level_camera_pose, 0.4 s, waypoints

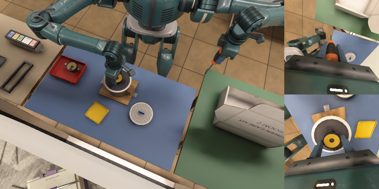R -77 770 406, 0 100 0, -38 0 -93, 58. L 358 617 429, 0 100 0, -32 1 -95, 29. Base. Camera 903, 5 92 38, 100 -5 0
R481693352500600500462500407058 L590654357500600500468501405029 B500500500

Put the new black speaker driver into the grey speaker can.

R481697352500600500462500407054 L590654357500600500468501405000
